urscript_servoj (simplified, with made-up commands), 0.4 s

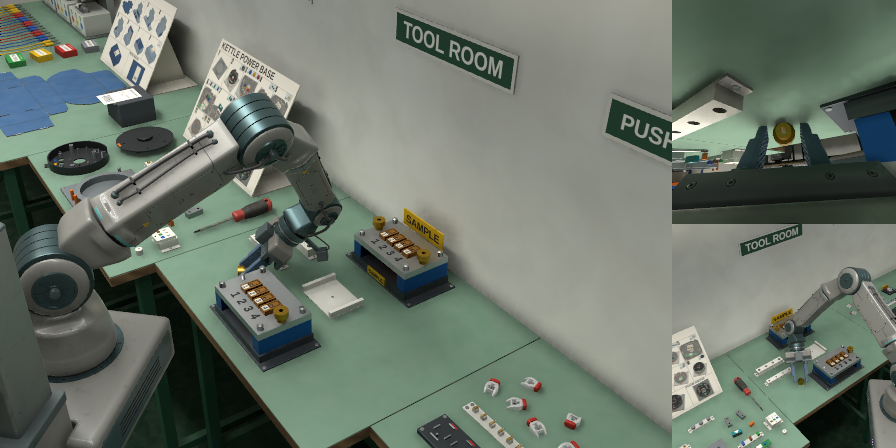R joints 60 58 29 96 5 66 -142, 438 -183 18, -17 70 -70, -97 -23 0, 39. Torso joints 513. Base. Camera -789 -606 943, 83 15 -53, 18 -98 0
servoj([1.0423, 1.0131, 0.5032, 1.6826, 0.0787, 1.1574, -2.4777])
rq_move(164)
set_torso([0.513])
set_base([0.000, 0.000, 0.0000])

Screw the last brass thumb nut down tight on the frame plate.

servoj([1.0338, 0.9465, 0.4950, 1.7070, 0.1032, 1.1749, -2.4751])
set_base([0.000, 0.000, 0.0004])
